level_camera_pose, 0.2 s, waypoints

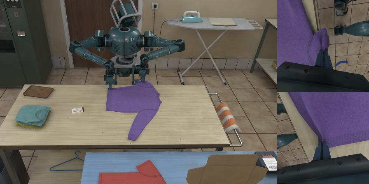R -189 1166 1630, 0 100 -1, 5 -1 -100, 4. L 79 1153 1726, 1 100 0, 30 0 95, 3. Base. Camera 2050, 2 59 81, 100 -3 0
R453791658500600499505499400004 L520788682501600500530500595003 B500500500

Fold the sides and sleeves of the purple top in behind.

R453791659500600500505500400002 L520788682501600500530499595001
